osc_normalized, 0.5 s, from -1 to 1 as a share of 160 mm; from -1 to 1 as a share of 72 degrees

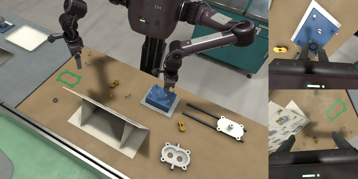R 503 -259 312, 0 0 -100, -68 -73 0, 110. L 359 202 135, 0 0 -100, -93 -37 0, 25. Base. Camera 1157 257 1088, -59 -18 -78, -36 93 5

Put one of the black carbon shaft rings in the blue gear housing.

[0.003, -0.006, -0.003, 0.000, 0.000, 0.000, -1.00, 0.005, 0.048, -0.051, -0.003, 0.001, 0.009, 0.63, 0.000, 0.000, 0.000]
